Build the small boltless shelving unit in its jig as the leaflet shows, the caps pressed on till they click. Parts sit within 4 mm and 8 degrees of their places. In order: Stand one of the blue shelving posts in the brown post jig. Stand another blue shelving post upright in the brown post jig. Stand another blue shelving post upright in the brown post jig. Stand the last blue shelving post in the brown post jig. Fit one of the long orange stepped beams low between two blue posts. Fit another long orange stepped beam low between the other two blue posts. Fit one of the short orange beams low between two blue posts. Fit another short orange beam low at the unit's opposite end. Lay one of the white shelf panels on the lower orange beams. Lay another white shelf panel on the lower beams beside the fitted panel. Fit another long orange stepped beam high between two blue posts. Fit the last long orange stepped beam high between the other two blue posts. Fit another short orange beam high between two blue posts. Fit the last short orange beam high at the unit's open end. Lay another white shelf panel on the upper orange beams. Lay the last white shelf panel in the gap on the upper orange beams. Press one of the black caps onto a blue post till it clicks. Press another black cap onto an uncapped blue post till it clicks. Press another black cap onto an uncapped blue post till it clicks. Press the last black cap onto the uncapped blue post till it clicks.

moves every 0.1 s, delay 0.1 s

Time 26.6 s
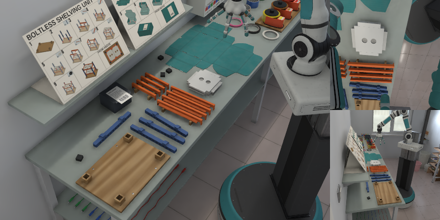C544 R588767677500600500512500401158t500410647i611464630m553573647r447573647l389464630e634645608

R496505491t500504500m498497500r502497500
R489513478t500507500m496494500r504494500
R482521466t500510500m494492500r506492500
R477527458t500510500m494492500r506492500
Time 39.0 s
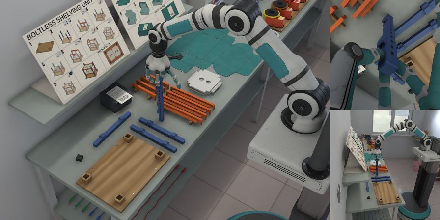C544 R498788598499600500436500423014t500485645i595469643m511514646r492509644l405469643e571675546

R503472485500490500500i497501501m485479484r512485487l503501501
R503468473500483500500t500522484i496501502m484478483r512487488l504501502
R504467463500477500500i496501502r512488489l504501502
R504470454500471499500
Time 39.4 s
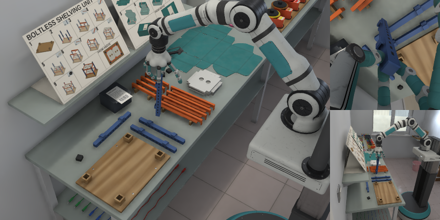C544 R498777589499600500452500412011t500487644i592470644m511515646r493506642l408470643e576665538

R505474448500467499500i498501501m484477482r512489489l502501501
R505479445500465500500
R505481445499465500500
R505484447499465499500
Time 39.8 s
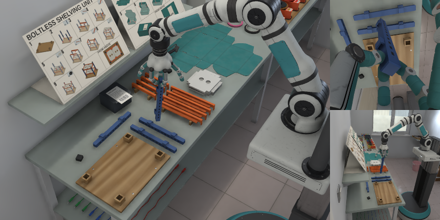C544 R500768570500600501492501400011t500487644i590471645m510515646r493506643l410471645e581658529

R505488449500467500500
R504495455500471500500t501521485r513490489
R504502462499475500500
R503510473499482500500
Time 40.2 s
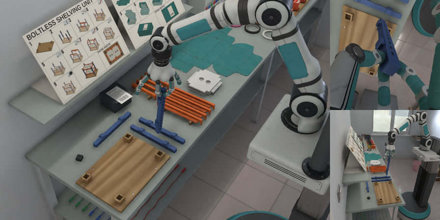C544 R502763546500600501544501410011t500487644i590471645m511515646r493506643l410471645e587651518

R503515483499489500500
R502517492499495500500t501520486m483477481r514490489
R502516497500498500500
R502513499
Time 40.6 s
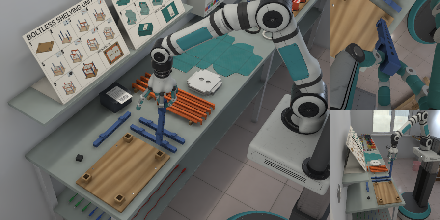C544 R502770539500600500557500418011t500487644i590471645m511514646r494507643l410471645e585653517

R502511500
R502508501
R502506501t501520486m482476480r514491489
R502504500
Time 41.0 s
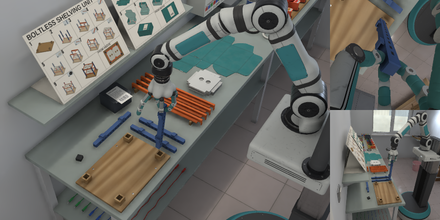C544 R502775539500600500557500418011t500487644i590471645m511514646r494507643l410471645e583654517

R502502500
hold
hold
Rt501520487m481476479r514491490
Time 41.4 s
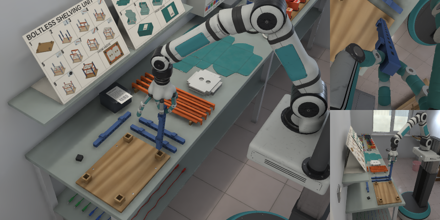C544 R502776539500600500557500418011t500487644i590471645m511514646r494507643l410471645e582654517

Rt501520487
Rt501520486m481476478
hold
Rt501520486m481475478
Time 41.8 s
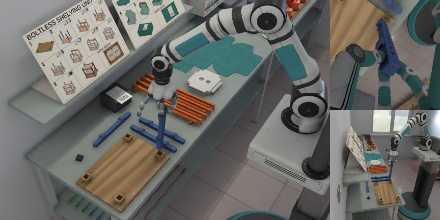C544 R502776539500600500557500418011t500487644i590471645m511514646r494507643l410471645e582654517

Rt501520487r515492490
Rt501520487
Rt501520486
Rt501519486m480475477
Rt501519486
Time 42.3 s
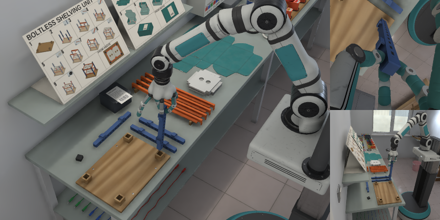C544 R502776539500600500557500418011t500487644i590471645m511514646r494507643l410471645e582654517

R502499499t501519487
R502500498t501519487
R502501496t501519487m480475476
R502501494500501500500t501519487
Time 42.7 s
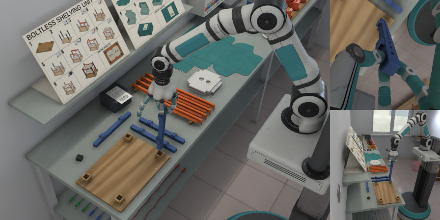C544 R502777539500600500557500418011t500487644i590471645m511514646r494507643l410471645e582654517

R503501494t501519487m480474476
R502501495500501500500t501519487
R502501497t501519487r515493490
R502501499t501519487m479474475
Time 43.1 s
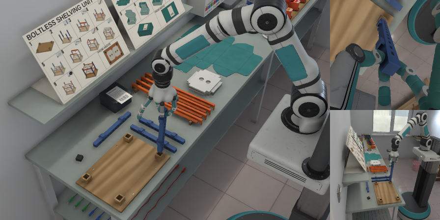C544 R503778536500600500556500417011t500487644i590471645m511514646r494507643l410471645e582654516

R502501500t501519487
Rt501519487
Rt501519487
Rt501518487
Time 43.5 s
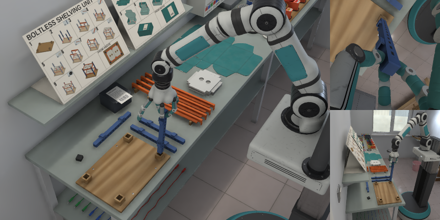C544 R503779536501600500556500417011t500487644i590471645m510514646r494507643l410471645e582654516

Rt501518487
R501499500t501518487m479474474
R501500499t501518487
R500501498t502518488
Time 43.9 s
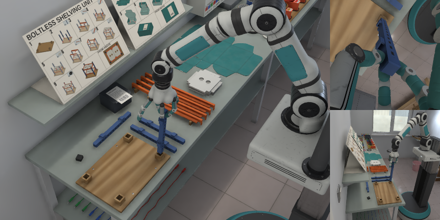C544 R503779536500600500556500417011t500487644i590471645m510514646r494507643l410471645e581654516

R501502498t502519488m479474474
R501502499t502519488r515494491
R502503500t502519488
R501504500t502519488
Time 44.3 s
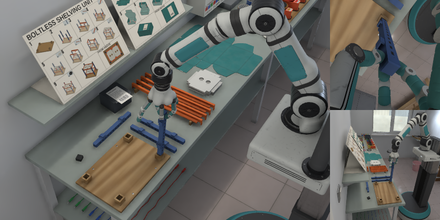C544 R502780535500600500556500417011t500486644i590471645m510514646r494507643l410471645e581655516

R500506500t502519488
R502498500t502519487m478474474
Rt502519487
Rt502519487
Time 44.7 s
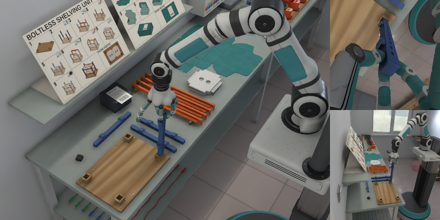C544 R502780535500600500556500417011t500486644i590471645m510514645r494507643l410471645e580655516

R502499501t502519487
Rt502519487r515495491
Rt502519487
Rt502519487m478473473
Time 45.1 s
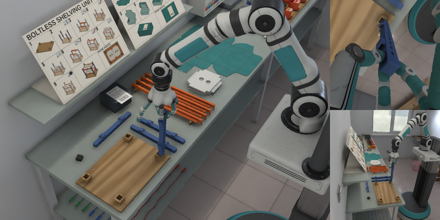C544 R502780535500600500556500417011t500486644i590471645m510514645r494507643l410471645e581655516

R501497500t502519487
R501495500t502519487
R502492500t502519487
R502491500t502519488r515495492
R502493500t502519488
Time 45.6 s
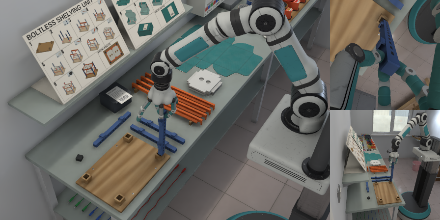C544 R502778535500600500556500417011t500486644i590471645m510514645r494507643l410471645e582654516

Rt502519488
Rt502519488
Rt502519487
Rt502519487r515496492
